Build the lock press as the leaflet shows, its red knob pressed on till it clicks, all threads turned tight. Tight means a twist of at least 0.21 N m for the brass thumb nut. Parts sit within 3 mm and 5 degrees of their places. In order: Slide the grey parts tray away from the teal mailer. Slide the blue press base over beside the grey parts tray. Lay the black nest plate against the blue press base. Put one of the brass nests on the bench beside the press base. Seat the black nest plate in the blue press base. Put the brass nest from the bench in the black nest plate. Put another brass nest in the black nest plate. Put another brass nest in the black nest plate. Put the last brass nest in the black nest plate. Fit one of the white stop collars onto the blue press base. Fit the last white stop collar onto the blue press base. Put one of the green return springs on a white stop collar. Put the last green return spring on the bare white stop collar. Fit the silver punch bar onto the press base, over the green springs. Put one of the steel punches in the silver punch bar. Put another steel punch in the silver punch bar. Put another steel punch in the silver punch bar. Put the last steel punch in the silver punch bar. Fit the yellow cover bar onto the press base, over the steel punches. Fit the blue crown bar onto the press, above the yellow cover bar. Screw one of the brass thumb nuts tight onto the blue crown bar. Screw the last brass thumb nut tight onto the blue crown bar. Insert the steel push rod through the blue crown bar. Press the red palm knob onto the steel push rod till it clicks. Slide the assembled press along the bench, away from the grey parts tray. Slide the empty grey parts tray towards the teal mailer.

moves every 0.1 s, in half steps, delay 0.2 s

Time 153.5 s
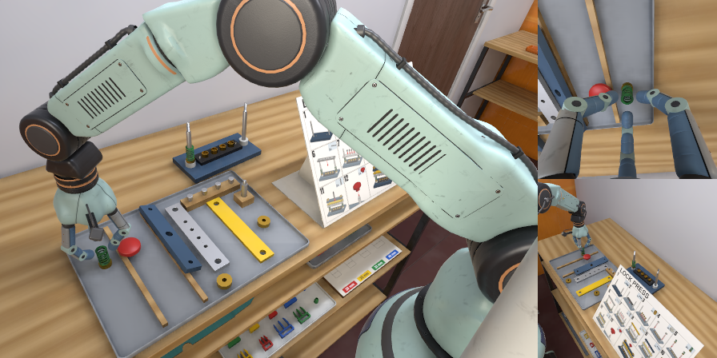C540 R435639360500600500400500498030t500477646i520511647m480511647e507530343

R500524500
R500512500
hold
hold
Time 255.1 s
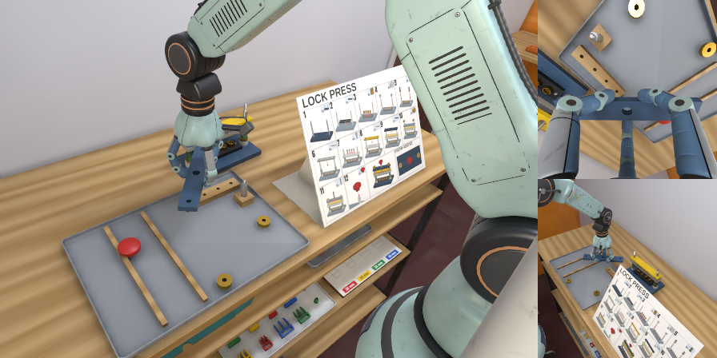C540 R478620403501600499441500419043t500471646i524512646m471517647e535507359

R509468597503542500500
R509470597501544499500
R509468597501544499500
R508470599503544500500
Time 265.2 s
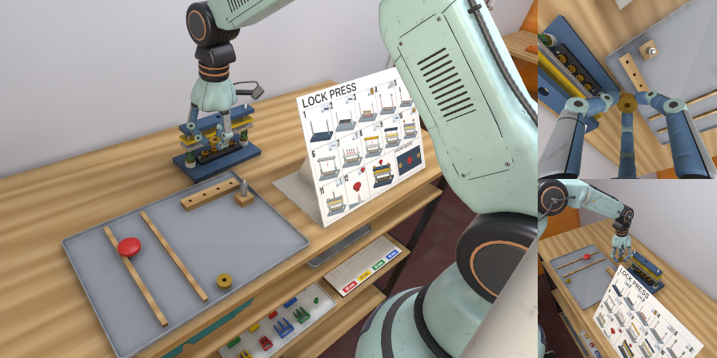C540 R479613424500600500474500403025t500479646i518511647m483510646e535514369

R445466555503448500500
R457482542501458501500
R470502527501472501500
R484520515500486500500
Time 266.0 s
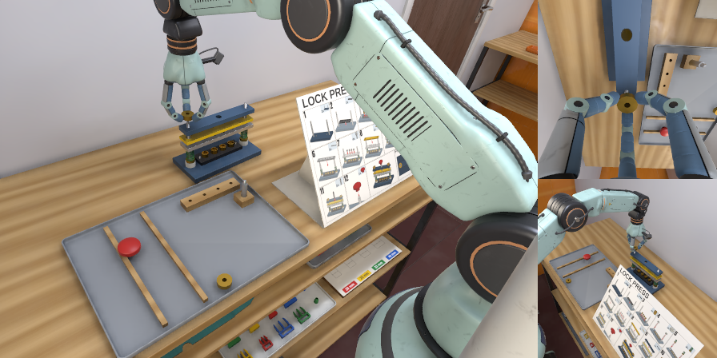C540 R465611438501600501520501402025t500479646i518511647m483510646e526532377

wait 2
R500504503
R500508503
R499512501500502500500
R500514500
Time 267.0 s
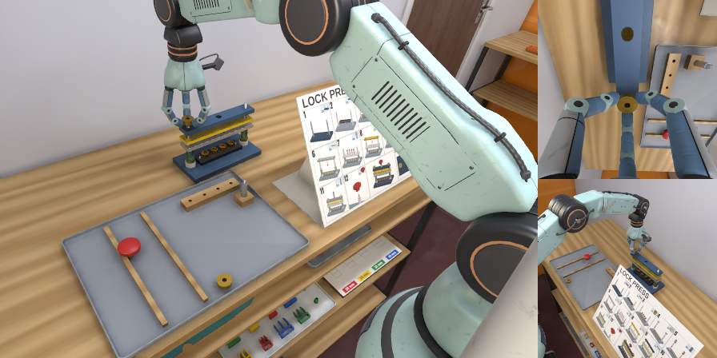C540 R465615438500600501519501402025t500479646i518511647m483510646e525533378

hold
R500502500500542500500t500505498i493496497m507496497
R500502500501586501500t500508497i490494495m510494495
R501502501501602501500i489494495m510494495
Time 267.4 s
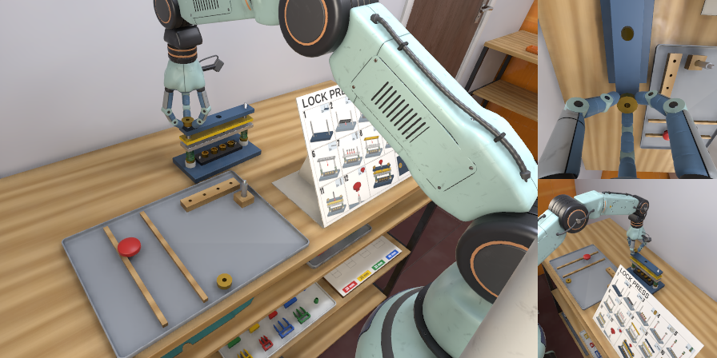C540 R465615438500600501507501400025t500479646i518510646m483510646e525533378

R503502500500604500500
R501500499499602501500
R501500499499604501500
R501502499500602500500
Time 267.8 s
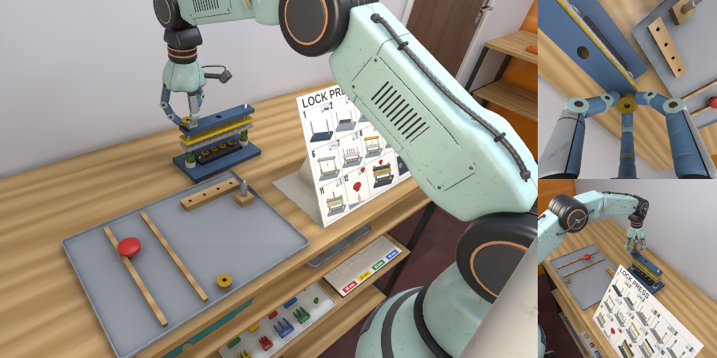C540 R465615438500600501435501424024t500479646i517510646m483510646e525533378

R501502499500600500500
R501500499499604501500
R501500499499604501500
R501502499500602500500
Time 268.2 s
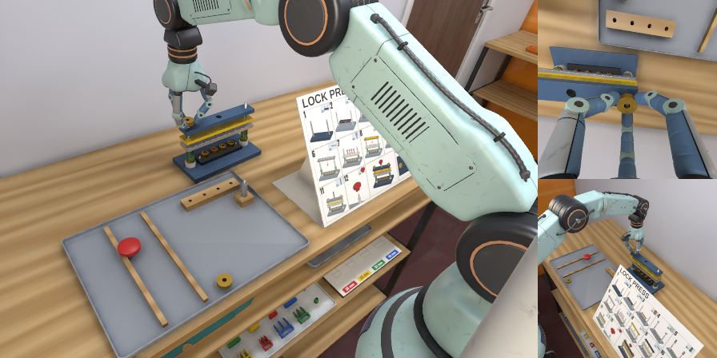C540 R465615438500600501402501481024t500480646i517510646m483510646e525533378

R500502497501602501500
R500500497501602501500
R500500497499602501500
R500502497499600501500
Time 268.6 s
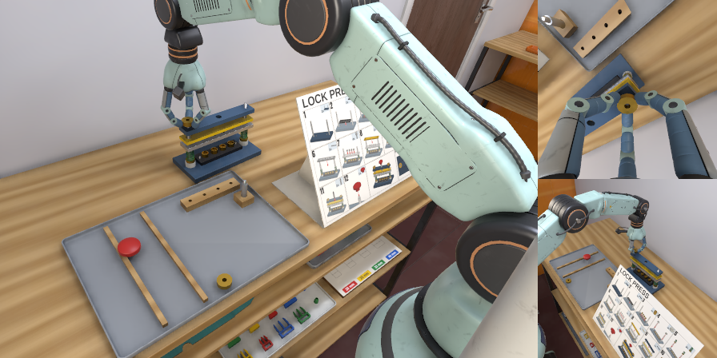C540 R465615438500600502423499564024t500480646i517511646m483510646e525533378

R499502499500602500500
R499502499501604501500
R499502499500604503500
R499502499500602503500
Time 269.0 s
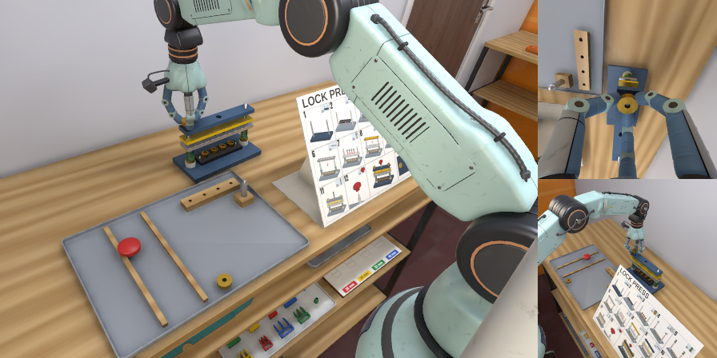C540 R465615438501600501490499599024t500480646i517511646m483510646e525533378

R499502499500602500500
R499500499500602500500
R499502499501602501500
R499502499501602501500
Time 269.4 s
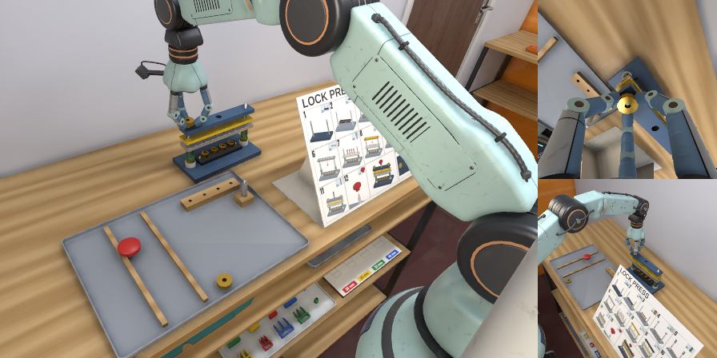C540 R465615438501600501562499579024t500480646i517511646m483510646e525533378

R499502499500604503500
R497502500500602503500
R499500501500600500500
R499502501500602500500
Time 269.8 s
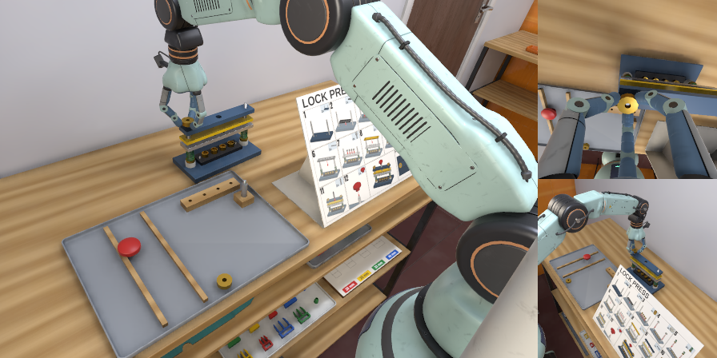C540 R465615438500600502599500513024t500480646i517511646m483510646e525532377

R500502500501596501500
R500500500500558500500
R500502500500520500500
hold
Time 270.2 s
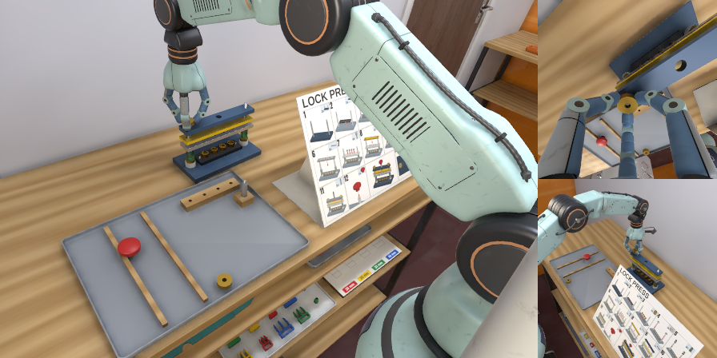C540 R465615438501600501587500451024t500480646i517510646m484510646e525533377

R500500500500500500500
hold
Ri488495495
Rt500506498i491496496m507495497
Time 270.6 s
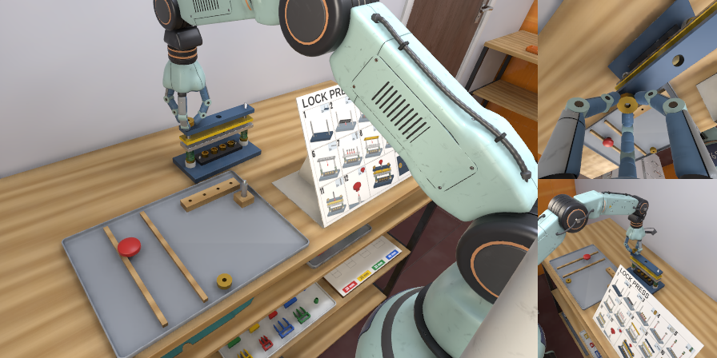C540 R465615438501600501587500450024t500480646i517510646m484510646e525533377

Rt500502499i497498499m503498499
R500502500t500499500i501500500m499501500
Rt500497500i503501500m498502500
Rm498501500
hold
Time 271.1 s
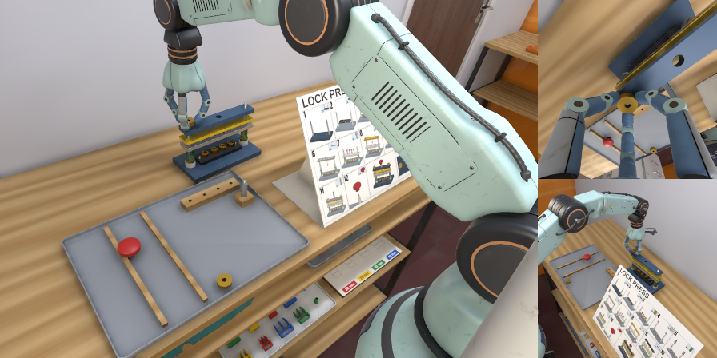C540 R465615438501600501587500450027t500479646i519511647m482511646e525533377

R500500500500492500500i501501500m499501500
R500500500500454500500m498501500
R500500500500414500500t500499500
R500500500499394499500
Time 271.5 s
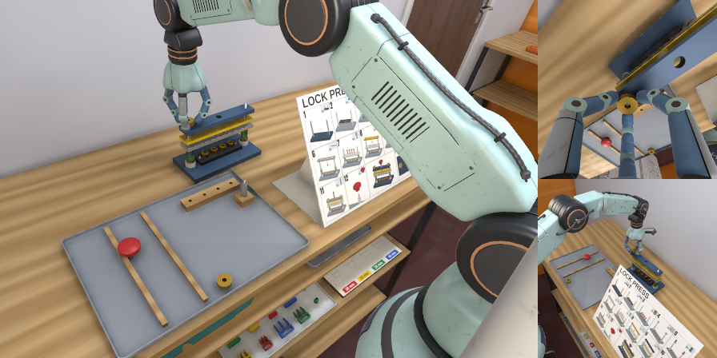C540 R465616438501600501593500463031t500477646i520512647m480512646e525533377

R500500500499392499500
R500500500500390500500
R500500500500392500500
R500500500499392499500
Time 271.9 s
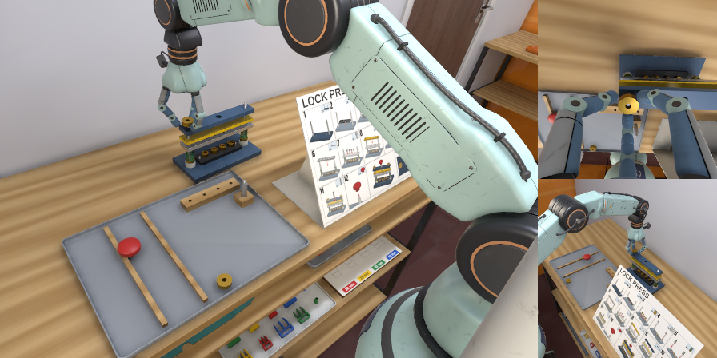C540 R465616438500600501591499542033t500476646i521512647m479512646e525533378

R500500500499392499500
R501500501500390500500
R503500500500392500500
R501500499500390500500
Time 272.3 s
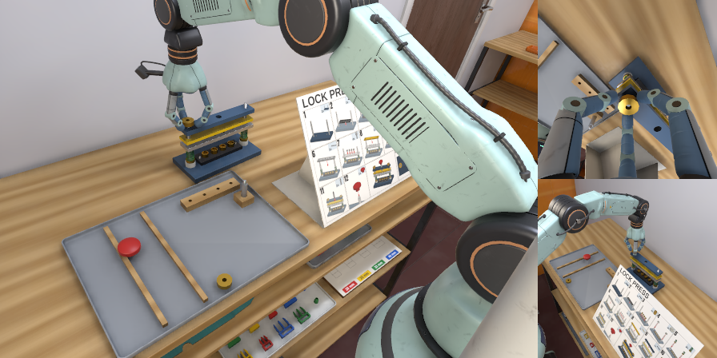C540 R465616438500600501531499595033t500476646i521512647m479512646e525533378

R499500499500388500500
R500500500500390500500
R500500500500390497500
R500500500500392497500
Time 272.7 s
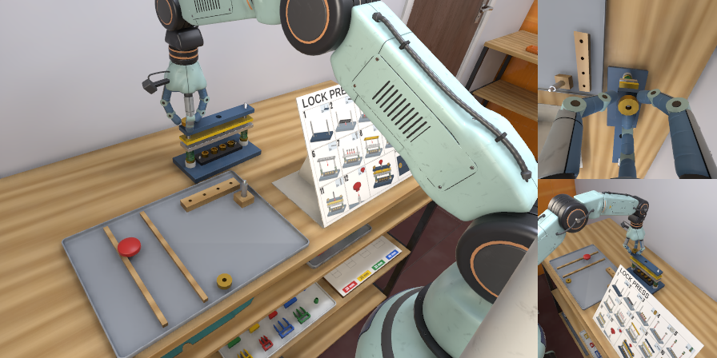C540 R465616438500600501459499591033t500476646i521512647m479512646e526532378

R500500500500390500500
R500500500500390500500
R501500499500392500500
R500500500499392499500
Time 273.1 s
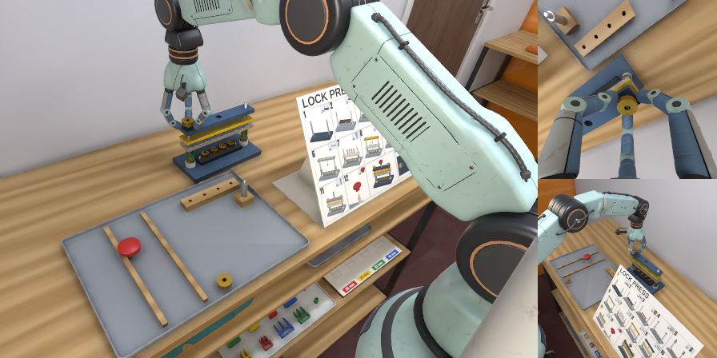C540 R465616438500600501402500522033t500476646i521512647m479512646e526532378

R500500500500390500500
R500500500500388500500
R501500499500390500500
R500500500500390500500
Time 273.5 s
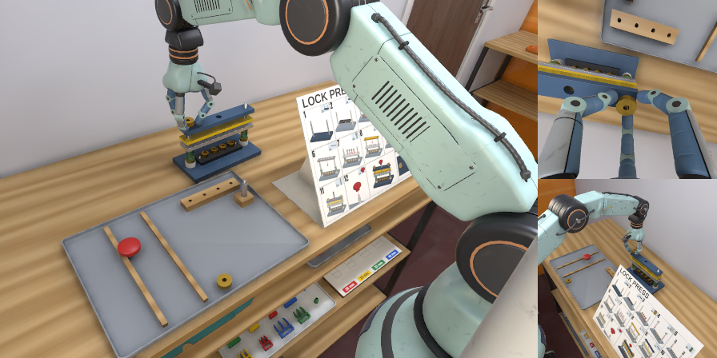C540 R465616438500600500412500452033t500476646i521512647m479512646e526533378

R500500500500390500500
R500500500501392499500
R499500499501390499500
R499500499500390500500
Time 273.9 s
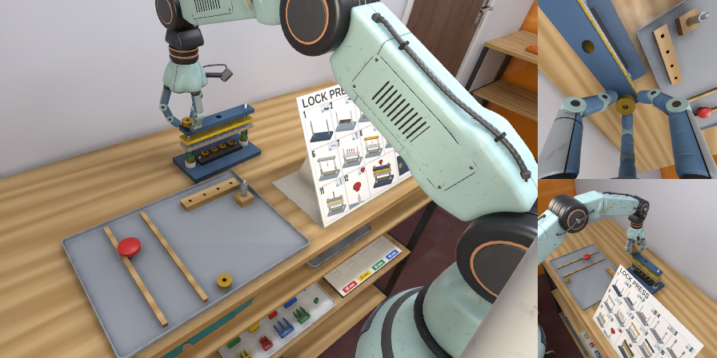C540 R465616438500600500486500401033t500476646i521512647m479512646e525533378

R501500499500398500500
R503500500500436500500
R500500500
hold
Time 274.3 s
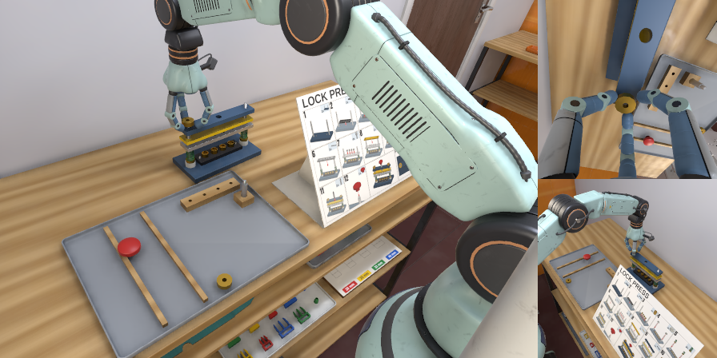C540 R465616437500600500552500415033t500475647i521512647m479512646e526532377

hold
Rt500505500i496497500m504497500
hold
Rt500499500i496497500m504498500
Ri495497500m504498500
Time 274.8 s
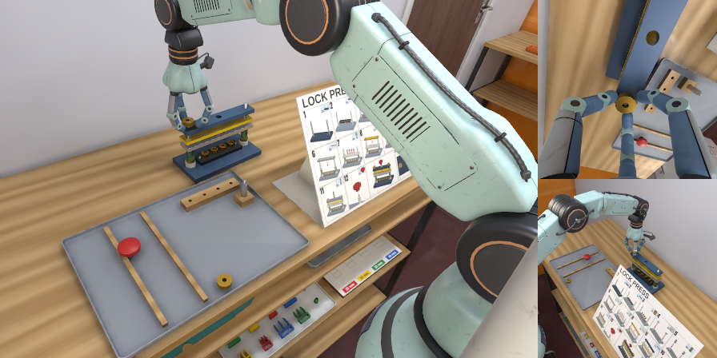C540 R465616437500600500553500415030t500476647i519511647m481511647e525533378

Ri500500499m504498500
Rm504497500
Rt500502499i497498498m502499499
Rt500506498i492495497m505497497
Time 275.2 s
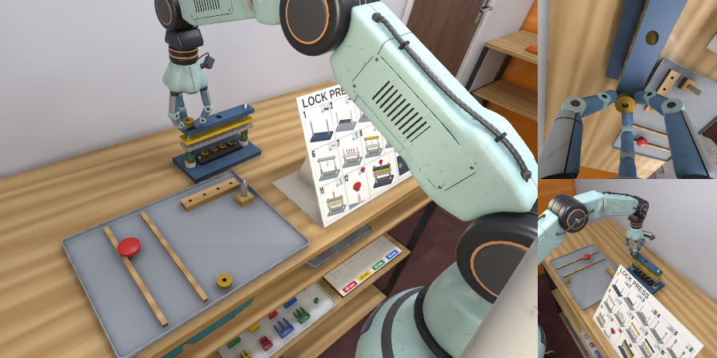C540 R465616437500600500553500415026t500475647i518510646m485509647e525533377

R500500500500506500500t500506498i491495497m506496496
R500500500500546500500t500506498i491495497m507496496
R500500500500588500500
R500500500500606500500t500506498i491495496m507495496
R501500501500610500500t500507498i490495496m509494496
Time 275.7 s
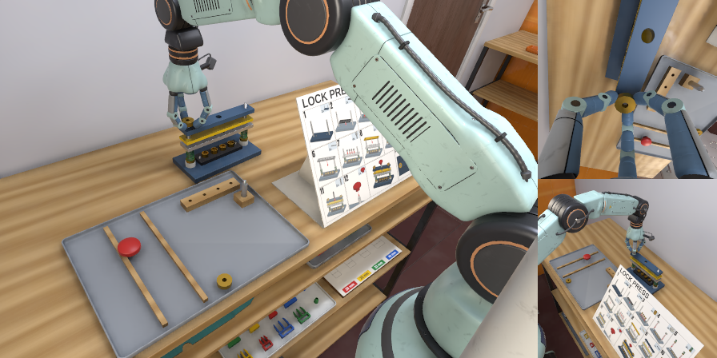C540 R465616437500600500532500405024t500476646i516509646m485509646e525533377

R501500501500612500500t500508497i490494495m510494495
R501500501500610500500t500509497i490494495m511493494
R503500500500608500500t500508497
R504500501500610500500m510493495
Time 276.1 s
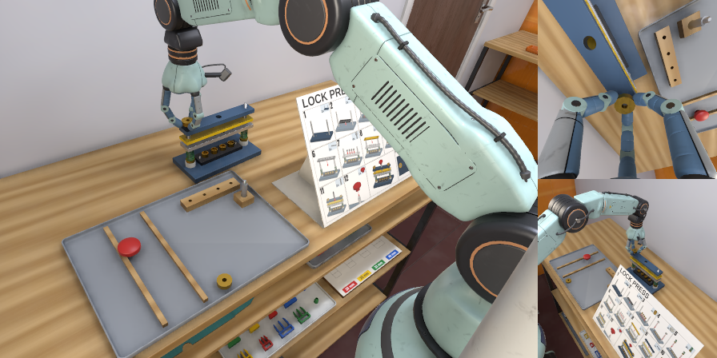C540 R465616437500600500452500412023t500477646i514509646m485509647e525533378

R506500500500612500500
R506500500500610500500
R504500498499608499500
R504500498497612500500
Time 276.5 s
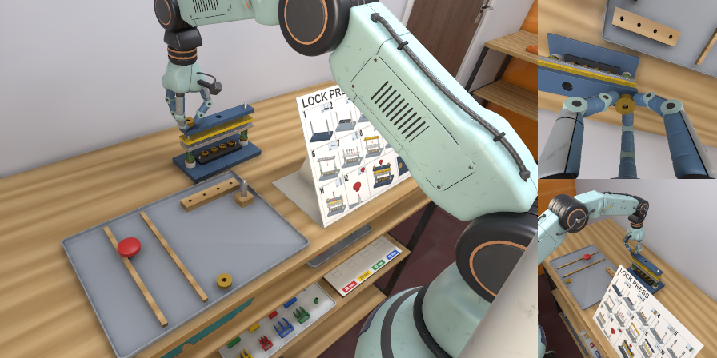C540 R464616438500600501403500476023t500478646i514510646m484511647e525532377

R506500497499612501500
R506500497500610500500t500505498m511490494
R507500495499608499500
R505500494499610499500i489492494
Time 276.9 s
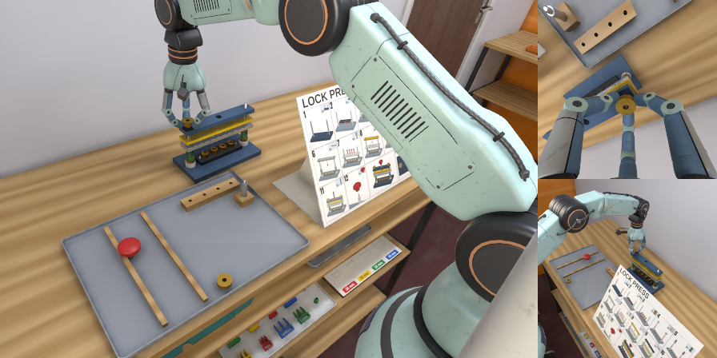C540 R464616438499600501417499556023t500479646i514510647m484512647e526532378

R505500494499610499500m510488494
R505500494497610500500
R504500493499610501500i489492494
R504500493500610500500
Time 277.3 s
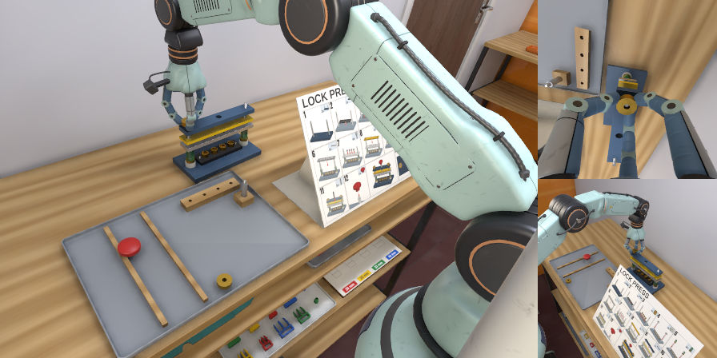C540 R465616438500600501485499599023t500479646i515511647m485512647e526533378

R502500491499610499500i488493494
R501500493497612500500m509488493
R501500493499610501500m509488494
R500500492500610500500i487494494m508489494
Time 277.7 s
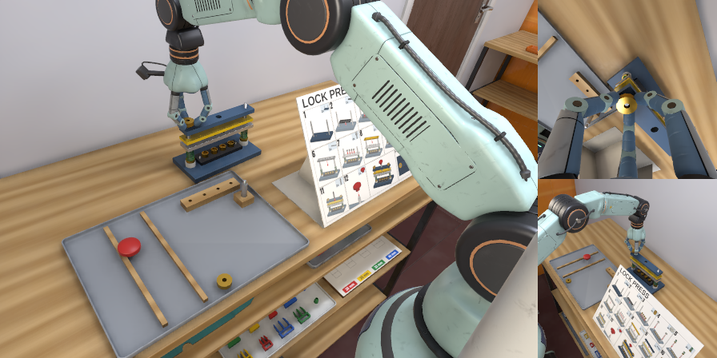C540 R465616438500600501563499578023t500479646i516511647m486512647e526533378

R498500493499608499500m509489494
R498500493497608500500
R497500494500608500500
R497500494500602500500
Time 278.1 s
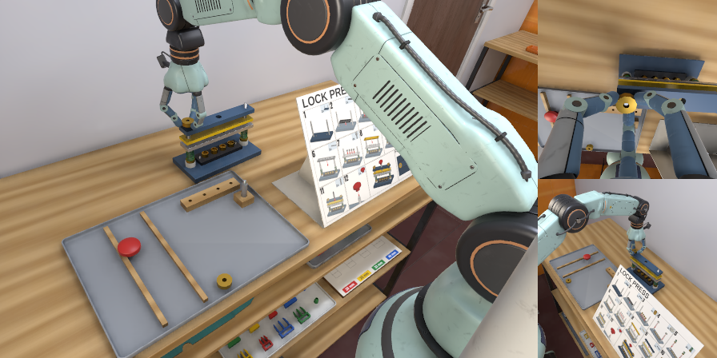C540 R465616438500600500600500506023t500478646i516510647m486510646e526533378

R497500494500566500500m508490494
Rm509489494
hold
R497500497
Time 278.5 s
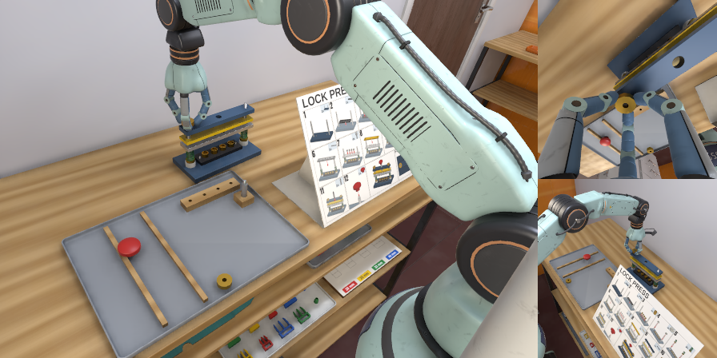C540 R466616438500600501586500449023t500477646i515509647m486509646e526532378

Rt500505498i491497496m506493496
Rt500502500i497499499m502498499
Rt500499500i501501500m499501500
Rt500497500i503501500m498501500
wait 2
